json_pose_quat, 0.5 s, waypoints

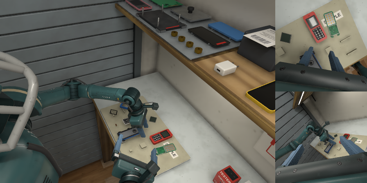R 401 2 278, 46 87 -19, 78 -49 -39, 110. L 518 192 81, 25 -19 -95, -60 -80 0, 49. Base. Camera 252 -339 832, 30 70 -65, 93 -37 2
{"right": {"position": [0.401, 0.002, 0.278], "rotation": [0.433, -0.727, -0.255, -0.467], "gripper": 0.110}, "left": {"position": [0.518, 0.192, 0.081], "rotation": [0.052, 0.937, -0.310, 0.150], "gripper": 0.049}, "base": [0.000, 0.000, 0.000]}

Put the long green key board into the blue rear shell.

{"left": {"position": [0.563, 0.120, 0.063], "rotation": [0.003, 0.995, -0.084, 0.054]}}
